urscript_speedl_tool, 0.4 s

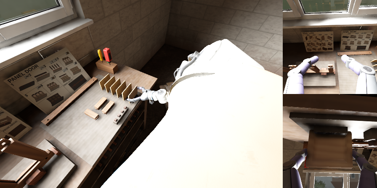R -56 676 536, -78 45 44, -49 0 -87, 107, tips 0 -62 147, 0 61 147. L -437 179 100, -67 64 38, 50 0 87, 58, tips 0 38 146, 0 -37 147. Base. Head -57 52. Camera 755, 0 79 62, 100 0 0

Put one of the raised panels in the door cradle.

speedl(in_tool([-0.092, 0.001, -0.048, 0.00, 0.00, 0.00]), a=5) # right
rq_move(69) # right
set_thumb([0.000, 0.007, 0.001]) # right
set_index([0.000, -0.010, 0.000]) # right
speedl(in_tool([-0.112, 0.031, 0.005, 0.09, -0.43, -0.31]), a=5) # left
rq_move(171) # left
set_thumb([0.000, -0.025, 0.000]) # left
set_index([0.000, 0.023, -0.001]) # left
set_base([0.000, 0.000, 0.000])
set_head([0.00, 0.00])
